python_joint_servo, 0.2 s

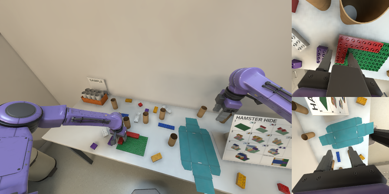R joints 104 79 91 110 -35 -130 4, 443 -378 307, 0 0 -100, -97 26 0, 51. L joints 105 31 43 103 -69 -58 64, 463 159 36, 0 0 -100, -27 -96 0, 51. Torso joints 797. Base. Camera 134 -3 719, 73 -2 -68, -3 -100 0
right.servo_j([1.820, 1.378, 1.594, 1.921, -0.612, -2.268, 0.073])
right.gripper.move(0.051)
left.servo_j([1.836, 0.538, 0.749, 1.799, -1.197, -1.008, 1.125])
left.gripper.move(0.051)
torso.move(0.797)
base.move(0.000, 0.000, 0.000)

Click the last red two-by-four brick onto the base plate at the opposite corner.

right.servo_j([1.819, 1.378, 1.594, 1.921, -0.613, -2.267, 0.071])
left.servo_j([1.935, 0.570, 0.751, 1.810, -1.076, -1.077, 1.160])
